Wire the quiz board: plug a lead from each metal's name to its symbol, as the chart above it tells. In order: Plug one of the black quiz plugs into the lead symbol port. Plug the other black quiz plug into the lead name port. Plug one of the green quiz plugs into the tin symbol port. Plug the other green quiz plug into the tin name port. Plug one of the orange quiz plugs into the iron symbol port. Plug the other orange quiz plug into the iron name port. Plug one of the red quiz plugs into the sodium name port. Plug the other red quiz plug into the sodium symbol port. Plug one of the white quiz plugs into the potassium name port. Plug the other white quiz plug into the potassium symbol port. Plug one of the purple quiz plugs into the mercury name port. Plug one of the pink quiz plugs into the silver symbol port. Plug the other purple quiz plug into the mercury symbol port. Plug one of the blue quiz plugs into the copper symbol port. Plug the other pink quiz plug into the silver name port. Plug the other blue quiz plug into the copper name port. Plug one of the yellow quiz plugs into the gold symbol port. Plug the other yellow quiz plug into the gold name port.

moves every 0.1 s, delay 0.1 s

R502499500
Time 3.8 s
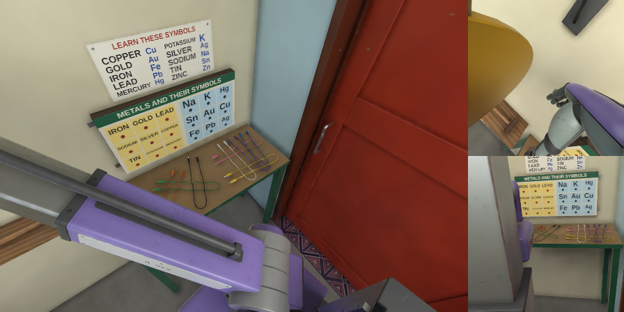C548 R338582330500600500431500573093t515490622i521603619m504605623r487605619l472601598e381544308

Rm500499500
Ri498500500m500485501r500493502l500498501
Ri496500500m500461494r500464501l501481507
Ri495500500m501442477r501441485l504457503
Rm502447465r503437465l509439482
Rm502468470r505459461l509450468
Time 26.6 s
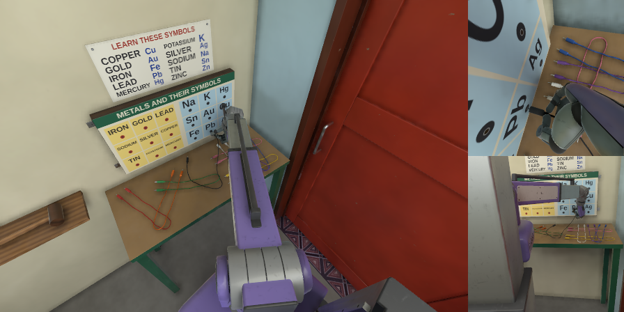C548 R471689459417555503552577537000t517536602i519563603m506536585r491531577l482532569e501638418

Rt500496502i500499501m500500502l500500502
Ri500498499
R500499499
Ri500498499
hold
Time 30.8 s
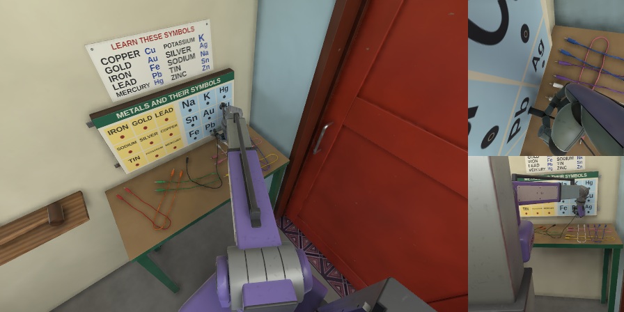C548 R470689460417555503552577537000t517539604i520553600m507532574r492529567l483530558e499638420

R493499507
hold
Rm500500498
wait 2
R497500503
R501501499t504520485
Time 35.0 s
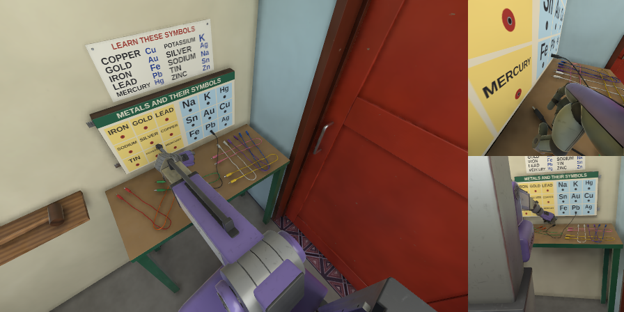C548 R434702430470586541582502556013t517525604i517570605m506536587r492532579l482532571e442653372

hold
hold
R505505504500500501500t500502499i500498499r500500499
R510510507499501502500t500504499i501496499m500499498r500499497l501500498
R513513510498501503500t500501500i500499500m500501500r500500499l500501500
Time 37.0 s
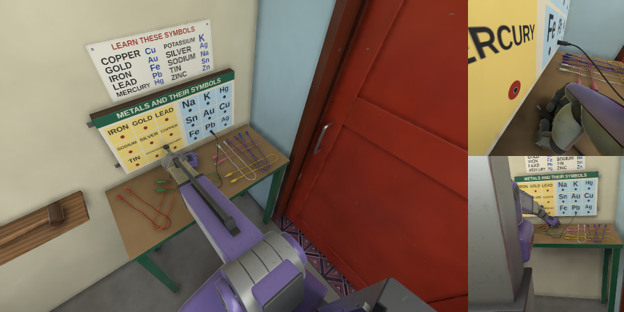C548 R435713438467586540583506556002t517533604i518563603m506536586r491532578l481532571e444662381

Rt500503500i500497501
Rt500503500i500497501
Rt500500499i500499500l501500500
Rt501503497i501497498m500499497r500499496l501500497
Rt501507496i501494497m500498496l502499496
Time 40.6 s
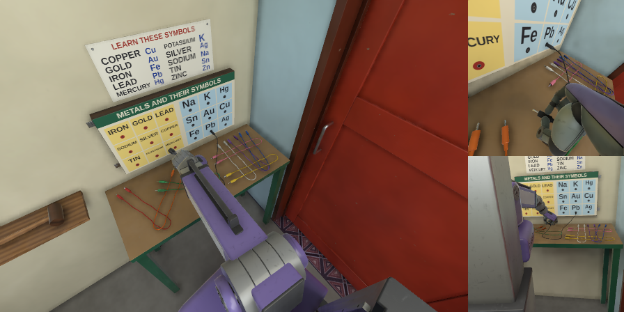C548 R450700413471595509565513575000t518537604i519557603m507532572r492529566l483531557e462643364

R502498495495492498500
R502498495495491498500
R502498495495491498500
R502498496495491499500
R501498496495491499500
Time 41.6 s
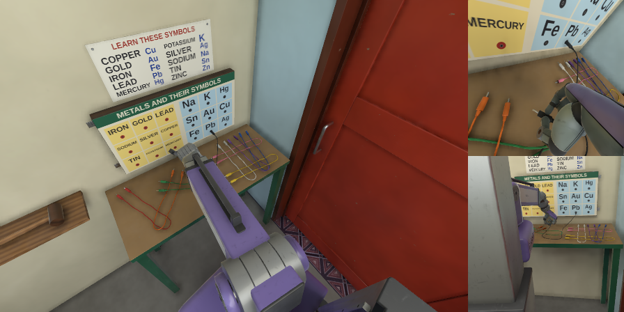C548 R451699408476596485541524588000t518537604i519557603m507532572r492529566l483531557e467639368

R501498497496490500500
R500499497496490500500
R500499497496490500500
R500499497496490500500
R500499497496490501500
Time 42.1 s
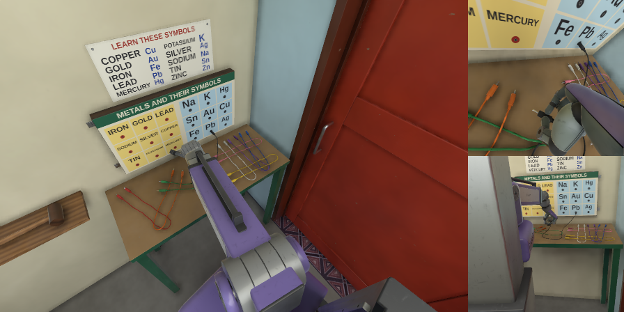C548 R451699406480595474526530592000t518537604i519557603m507532572r492529566l483531557e469638370

R499499497496489501500
R499500497497489501500
R499500498497489501500
R500500498497489502500
R500500498497489502500
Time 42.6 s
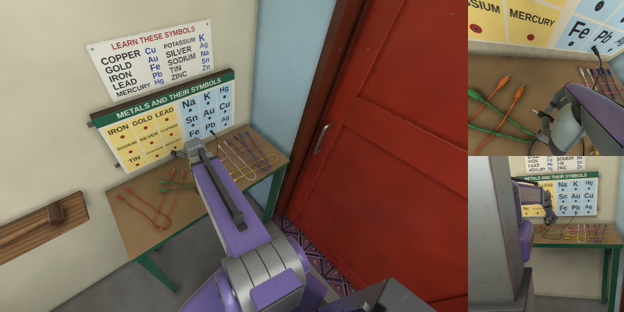C548 R451699404484593466509536593000t518537604i519557603m507532572r492529566l483531557e471638373

R499500497497489502500
R499500497497489502500
R499500498498490502500
R500499499499493501500
hold
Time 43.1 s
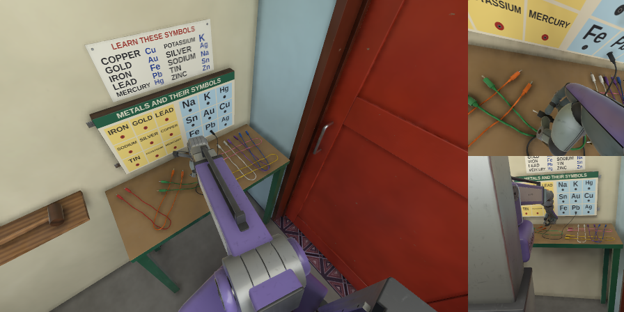C548 R450699403488591460491540591000t518537604i519557603m507532572r492529566l483531557e472638375

hold
hold
R499500499499496501500
R499501498499492502500
R498501498498489503500t501505497m500501501r500500499l501500502
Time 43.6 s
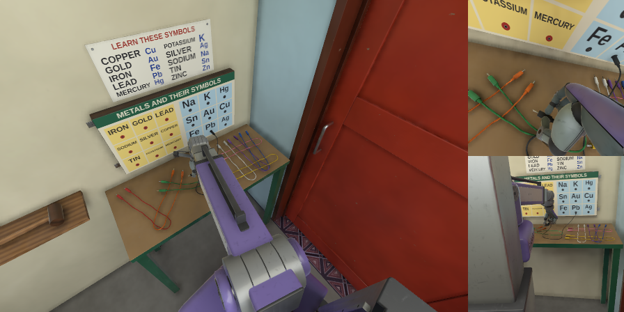C548 R450699403490590458485540590000t518537604i519557603m507532572r492529566l483531557e473639376

R498500498498488503500
R498500498499488503500
R499500498499488503500
R499501497499489503500
R498501498499489503500
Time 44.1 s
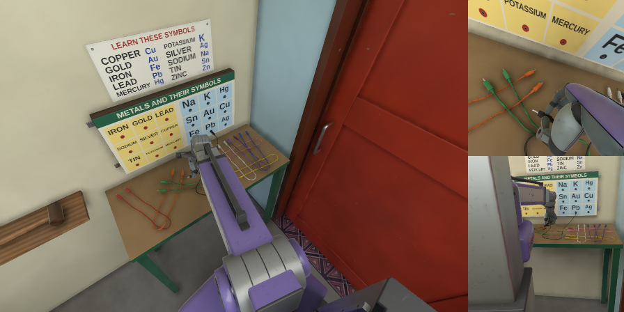C548 R449700402494589454466541584000t518537604i519557603m507533573r492529566l483531558e474639379

R498501498500489504500
R498500498500488504500
R498500498500488504500
R498501498500488504500
R498501498500489505500
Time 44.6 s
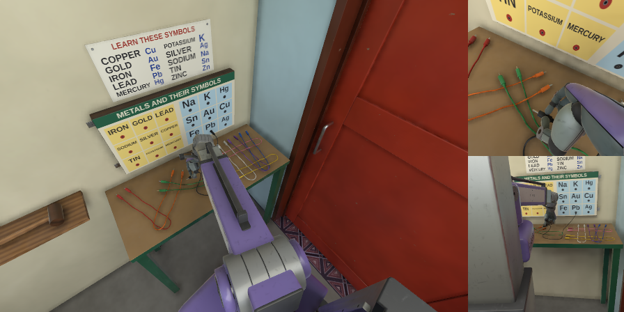C548 R448700401498589454447538576000t518537604i519557603m507533573r492529566l483531558e476641381

R498501497500489505500
R497501497501489505500
R497501498501489505500
R498501498501489505500
R498501498501489505500
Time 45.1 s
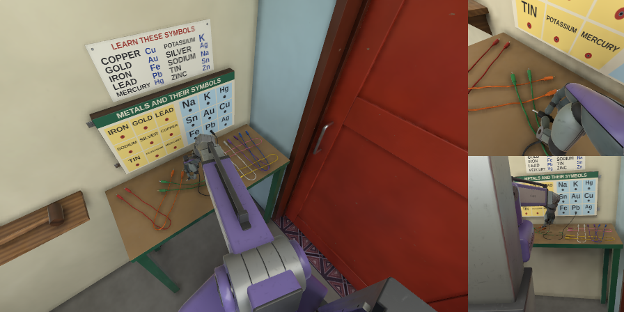C548 R447701400499589454431533565000t518537604i519557603m507533573r492529566l483531558e477643384

R498502497502489506500
R498502497502489506500
R498501497502489506500
R497501497502489506500
R497501497503489506500
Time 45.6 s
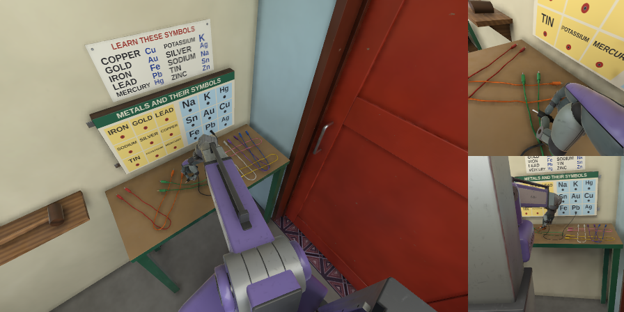C548 R445702399499590457418523552000t518537604i519557603m507533573r492529566l483531558e478645385

R497502497503489506500
R498502497503490507500
R498502496503490507500
R498502496503490507500
R497502496504490507500
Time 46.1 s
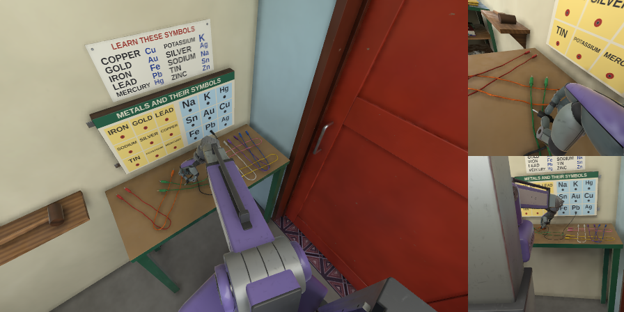C548 R444703397496592462408511537000t518537604i519557603m507533573r492529566l483531558e480648386

R497503495504490507500
R496504493503490507500
R494507488502490506500
R492511483501491505500
R491514478499493502500
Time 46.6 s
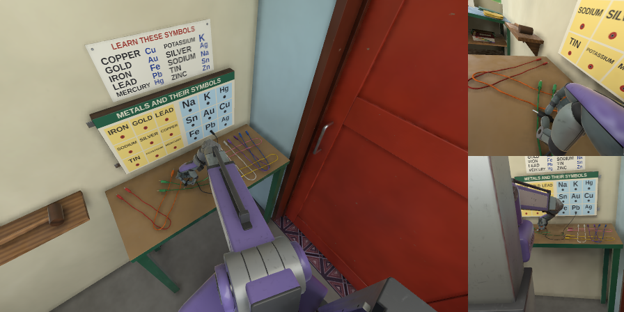C548 R441707393493594466402500521000t518537604i519557603m507533573r492529566l483531558e480653385

R492515476497496500500
R495512479496497499500
R497509483
R498507486
R498506487t501504498i501498499
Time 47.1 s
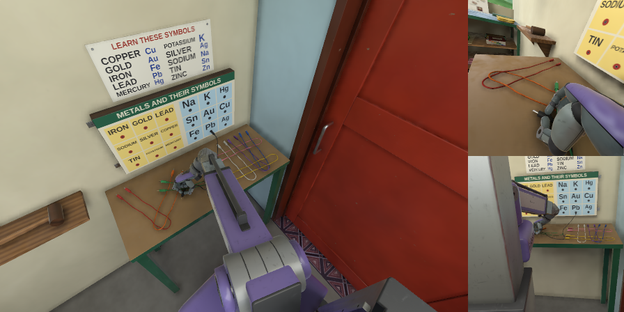C548 R438712383495592462401501517000t518537604i519557603m507533573r492529566l483531558e477658379

R499503492t500501499i500499500r500500499l500500501
R500502496t500499500i500501500r500500499l500500499
Rr500500499l501500500
Rt500498501i500502501r499500500l501500500
Rt500498500r500500501l500500501
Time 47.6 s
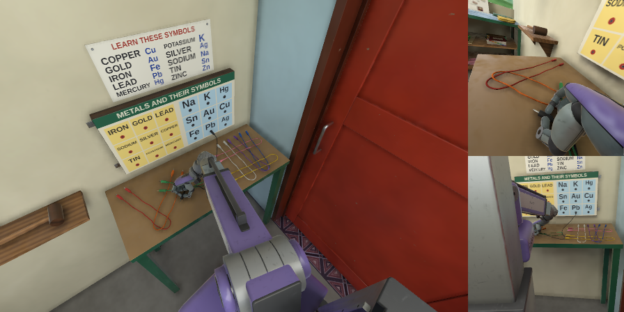C548 R438713381494592462401501517000t518536604i519558603m507533573r492529566l483531557e477659377

Rt500496502i499504502r500500501
Rt499492500i498508502m500501503r500500503l500500503
Ri498508501m500502508r500500505l500501508
Rt499494500i499504500m500502506r500500506l499501506
R500498500t500498500i500502501m499502510r500500505l500500504
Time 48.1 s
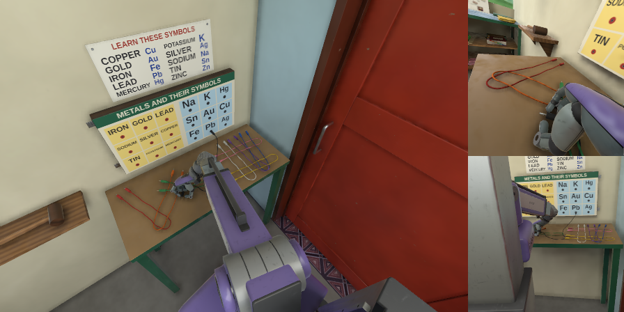C548 R438713381495592462401501517007t517528604i518566605m507535579r492529572l483531563e477659377

R500491500i499503501m499501506r500501503l500500505
R502482501m500501506r499502505l500501506
R513474510i500501500l500501506
R523472518m500501502l500501502
R520481516l500501502
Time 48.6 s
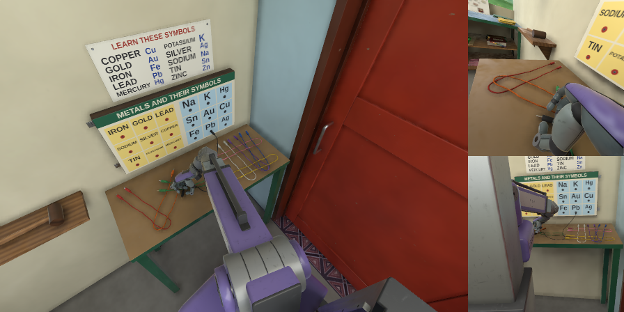C548 R442705385495592462401501517010t518528604i518568605m507536586r491531578l482532569e480652380

hold
R502498501t500501500
hold
hold
R493505500498498498500t500501499i500499499
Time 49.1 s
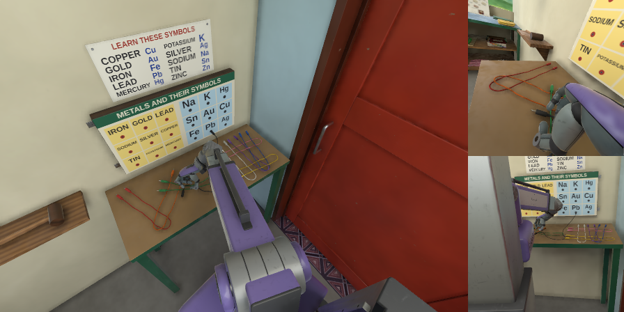C548 R445703387495592462401501517009t518528604i518568605m506536586r491531579l482532570e482650381

R486510500496497497500t500503498i500496498m500499498r500499497l501500499
R482513500495497496500t500500499i500499499m500500501r500500499l500500501
R484513500495498497500t500502499i500497499m500499499r500500498l500500499
R489514500497499498500t500499501i500501501m500501501r500501500l500500502
R495515500
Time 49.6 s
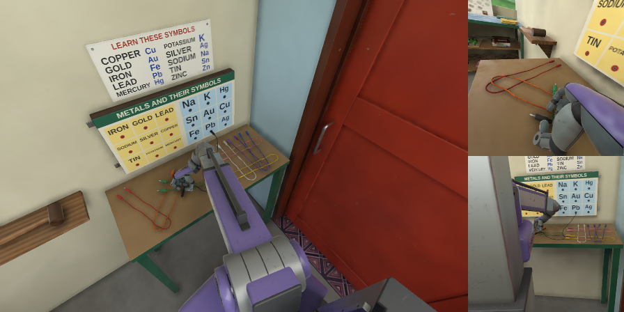C548 R438709386501589455401507513006t517530603i518565604m506536586r491531578l482532569e474655386

R500514500
R501513500
R501511500r500499499
R500509499
Rt500502500i500499501
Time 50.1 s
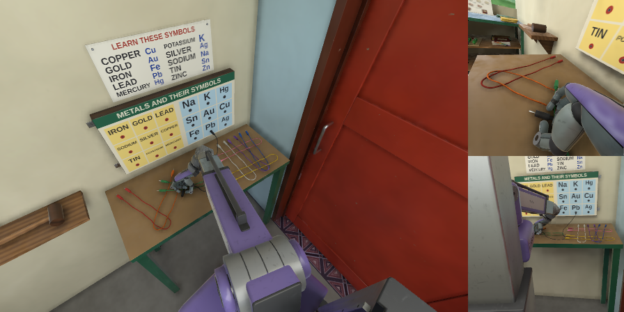C548 R437713387500590456401506513007t518529604i519566603m506537587r491531578l482532570e473660387

R501507499t500505500i500497501
hold
hold
Rt500502500i499502502
Rt500502500
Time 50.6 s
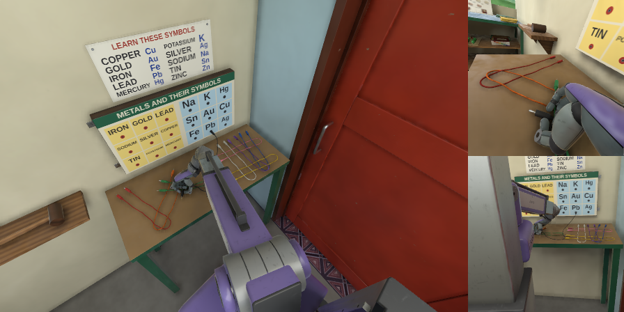C548 R437714387500590456401506513002t518534604i519564603m506537587r491531578l482532570e473660386

Rt500502500
Rt500503500
hold
Rt500503500
hold
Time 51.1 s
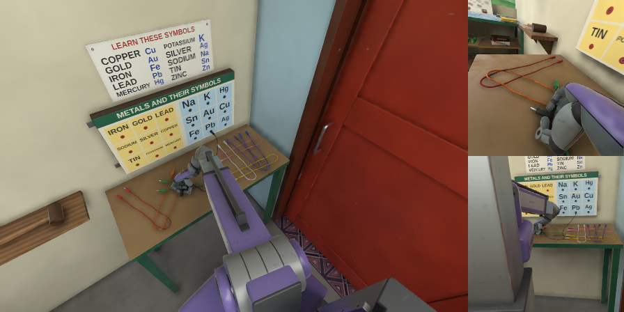C548 R437714387500590456401506513000t518537604i519564603m506537587r491531578l482532570e473660386

hold
hold
Rt499501500
Rt499501500
Rt499502500
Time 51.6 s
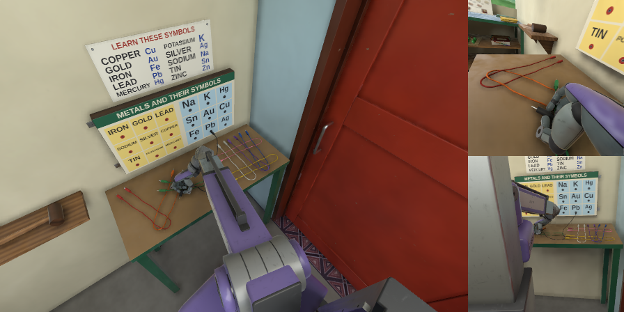C548 R437714387500590456401506513000t518538604i519564603m506537587r491531578l482532570e473660386

hold
hold
Rt500498500i499500502
Rt500501498i500497500m500499498r500500497l501500498
Rt500505496i500494499m500498496r500499496l502499496
Rt501507496i501493498m500498496r500499496
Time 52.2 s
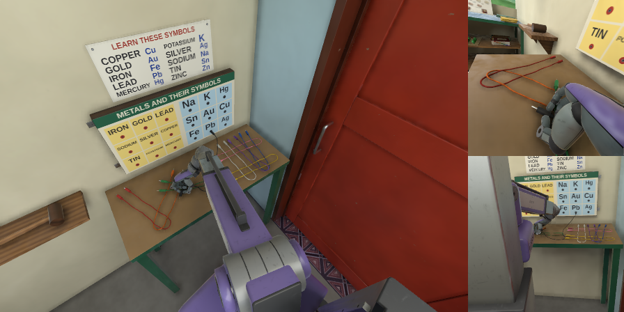C548 R437714387500590456401506513000t518539603i519564603m506536586r491531577l482532569e473660386

Rm500498496r500499496l502500496
Rm500498496r500499496l502500496
Rm500499496r501499496
Ri500494499m500499496r501499496l501499496
Rt500506497m500499496r501499496l500499496
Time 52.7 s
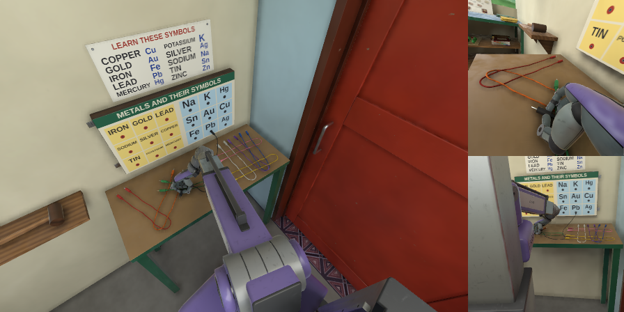C548 R437714387500590456401506513000t518540602i519562602m506534579r491530573l484531563e473660386

Rm500499496r500499496
Rm500499496r500499496l500500497
Ri501494498m500499496r500499496
Rm500499496r500499496
hold
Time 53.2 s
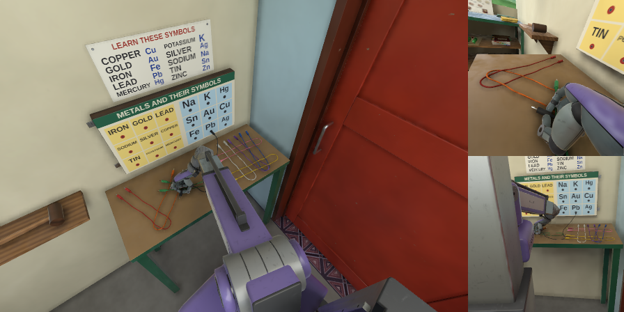C548 R437714387500590456401506512000t518540603i519562602m507532574r492529569l484530558e473660387

R503505499m500500497r500500496l500501499
R503502499
R503499499
R503496499r500500496
R502493499
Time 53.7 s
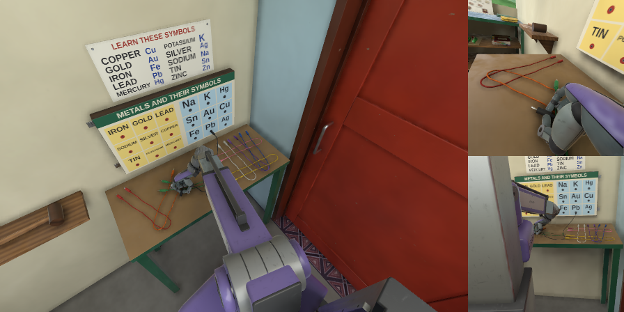C548 R438713387501590456401507512000t517540603i519562603m507532570r492529567l483531557e474659386

R501489500
R500486500t501504498i501496499r500500497
R500484501t501502499i500498500
R500484501501501500500m500501501r500500498l501500502
R500485502498505500500r500500499
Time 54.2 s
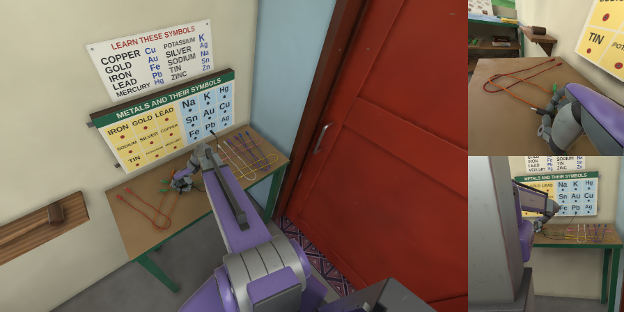C548 R438708387501590456401507513000t518540603i519563604m507532570r492529564l483531556e474654386

R500486502495508499500m500500502
R501489503492510499500
R501492502492510498500
R501494502491510498500
R501494502491510498500
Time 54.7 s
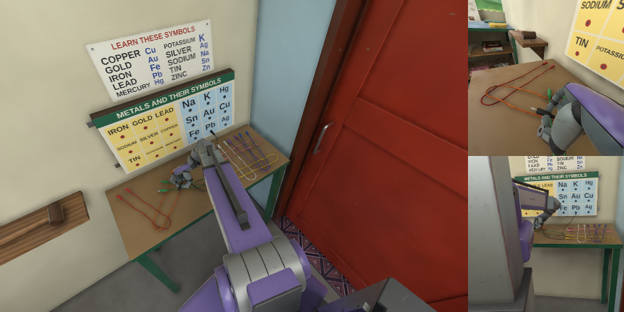C548 R437702387496585448404511525000t518540603i518563604m507532572r492529565l483531557e475651387

R501494502491510498500
R500495501492510498500
R500495501491510498500
R500495501491510498500
R501494502491510498500
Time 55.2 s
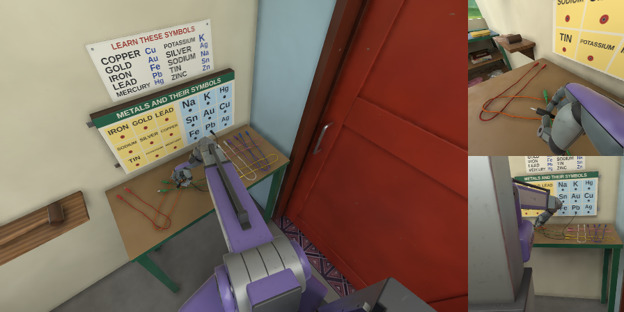C548 R437699388489577437410519539000t518540603i518563604m507532572r492529565l483531557e477651389

R501494502491509498500
R501494502491509498500
R501495502491509498500
R501495502491510498500
R501494502491510498500
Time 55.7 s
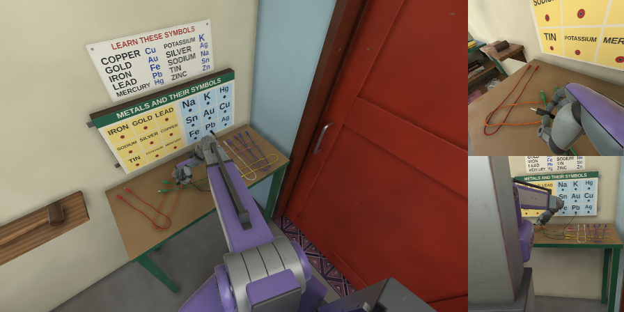C548 R437696389481567428418529549000t518540603i518563604m507532572r492529565l483531557e479651390

R500494501491509498500
R500494501491509498500
R500494502490509498500
R501494502490509498500
R501494502491509498500
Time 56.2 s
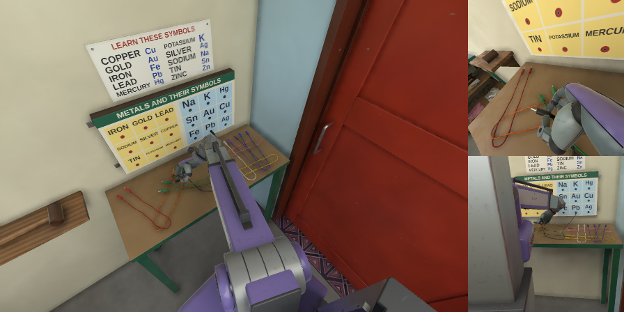C548 R437693389471556422427540556000t518540603i518563604m507532572r492529565l483531557e481650391

R501494502491509498500
R501494502490509498500
R501494503490509497500
R500493502490509497500
R500493502490509498500
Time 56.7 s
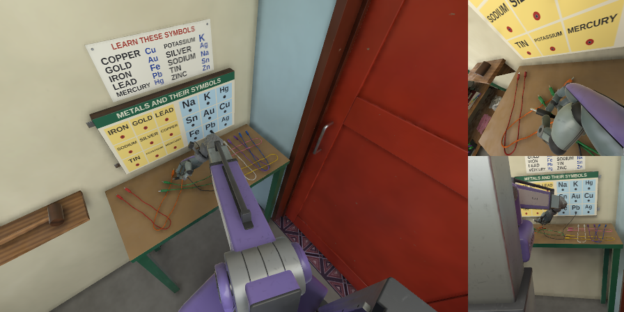C548 R437690391461544419438552559000t518540603i518563604m507532572r492529565l483531557e482650392

R500493502490509498500
R501494502490509498500
R501494502490508498500
R501494502490508498500t500502499i501497498l500500502
R501493503490508497500
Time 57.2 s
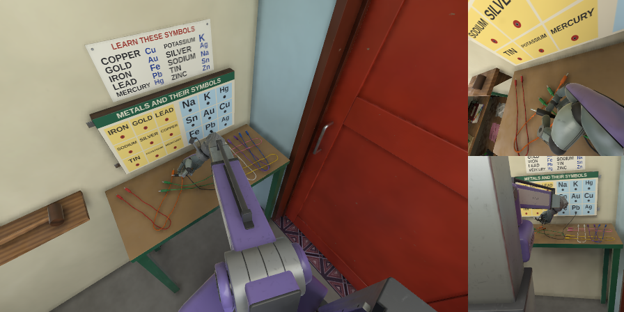C548 R436687392450532419448564557000t518540603i518563604m507532572r492529565l483531557e484649392

R501493503490509497500
R500493502490509498500
R500493502490509498500
R501493502490508498500
R501493503490508497500
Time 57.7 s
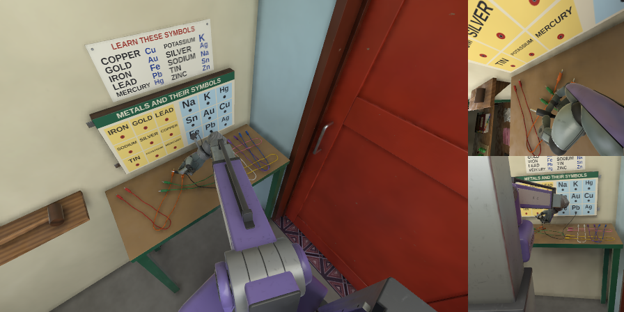C548 R436684393440521423459575552000t517539603i519562603m507532572r492529565l483531558e486648392

R501493502490508497500
R500493502490508497500
R500493502489508498500
R500493503490507498500
R501495502493505499500
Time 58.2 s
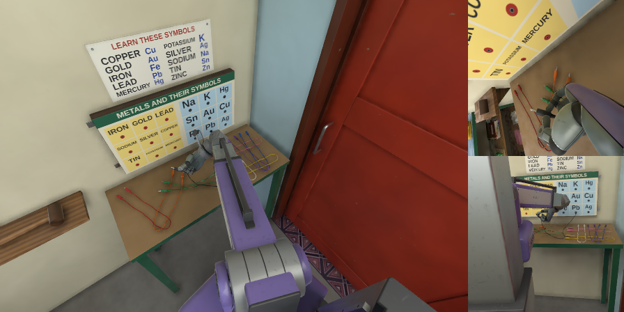C548 R436680395431511429469585543000t517539603i519562603m507532572r492529565l483531558e487647393

hold
hold
hold
R500497501497503499500
R500495502492506498500
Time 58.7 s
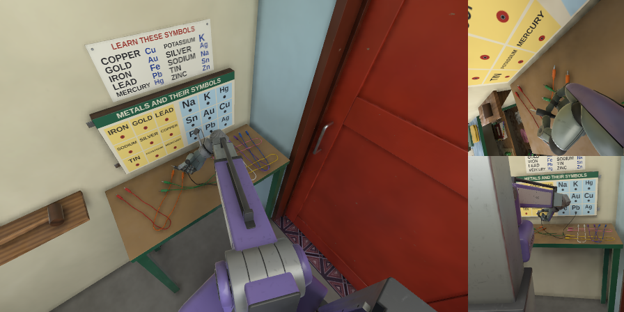C548 R436679395428508431471587540000t517539603i519562603m507532572r492529565l483531558e487647393

R501493502490507497500
R501492502489507497500
R501492502489508498500
R501492503489508498500
R501493503489508498500
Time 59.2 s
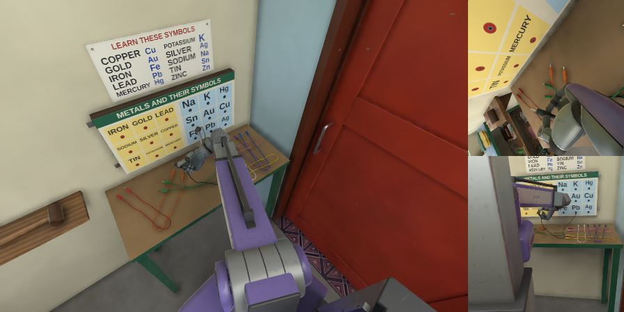C548 R436676397421500439479594528000t517539603i519562603m507532572r492529565l483531558e489645392

R501493503489507497500
R500493502489507497500
R500492503490507497500
R500492503489507498500
R501492503489507498500
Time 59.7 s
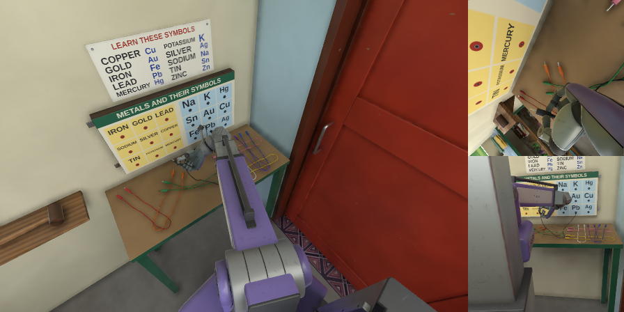C548 R435672399414494450486598513000t517539603i519562603m507532572r492529565l483531558e489643393

R501492502489507498500
R501492502489507497500
R501493503489507497500
R501493503489507497500
R500492503489506497500
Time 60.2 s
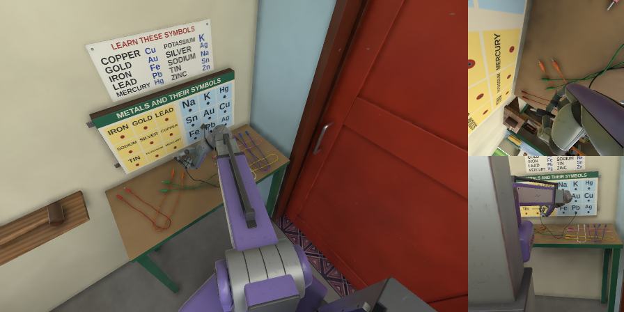C548 R436669401408490462491599495000t517539603i519562603m507532572r492529565l483531558e490641393

R500492503489506497500
R500492503489506498500
R501491503489507498500
R501490504489507497500
R501487506490506497500
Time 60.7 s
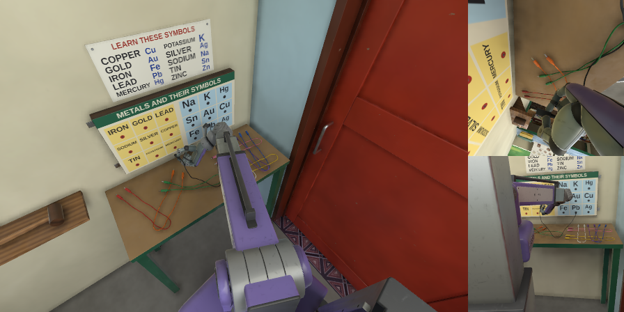C548 R435665403404488475494597478000t517539603i519562603m507532572r492529565l483531558e491638394

R501482509494505499500
R502476512498504500500
R502473514502502500500
R501472516504501501500
R499472518506501502500
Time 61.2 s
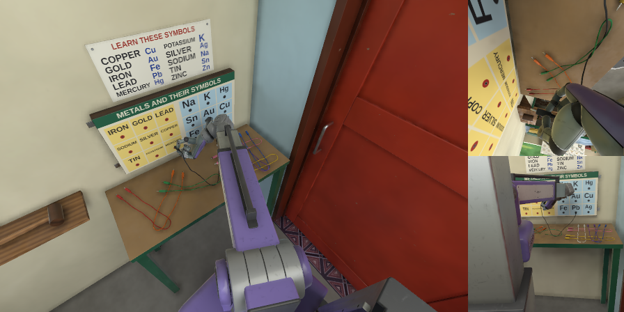C548 R436655408402489482494596473000t517539603i519562603m507532572r492529565l483531558e491629397

R497474520506501502500
R495476522505500501500
R492480524504499501500
R490485523
R489492520502499501500t501503498i500497499
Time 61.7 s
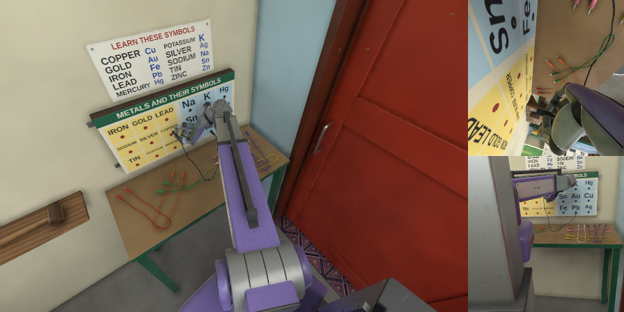C548 R433644419403489480493598481000t517539603i519562603m507532572r492529565l483531558e489621407

R491496515i500498500
R493497511
R496498505500500500500
hold
hold
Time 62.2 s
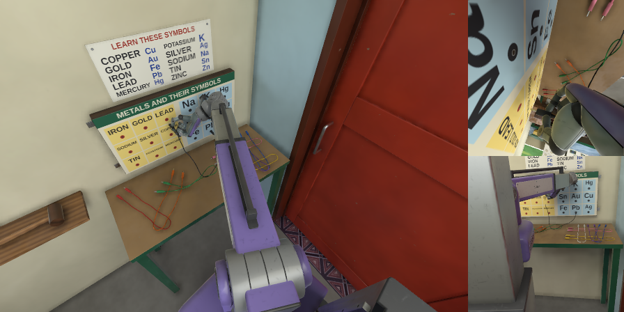C548 R430642425403489479492598482000t518540603i519563604m507532572r492529565l483531558e486620412

hold
hold
R499498503499500500500t500503498i500496498
R498497506499500499500t501505498i501495498m500500499l501500501
R496496508499500499500l501500500
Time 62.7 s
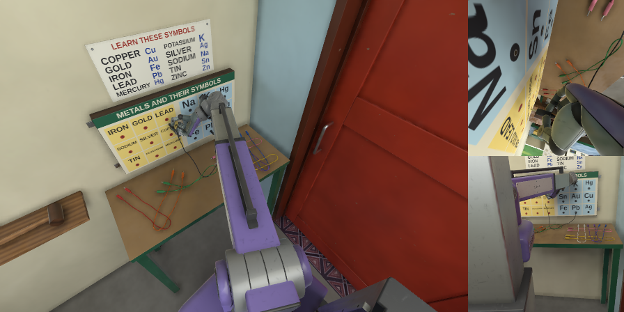C548 R429642426403489480493598481000t517540603i518562604m507532572r492529565l483531558e486619413

R496496507499501499500i501495498m500500498r500500498
R496497506
R497498505
R498499504
R498499503
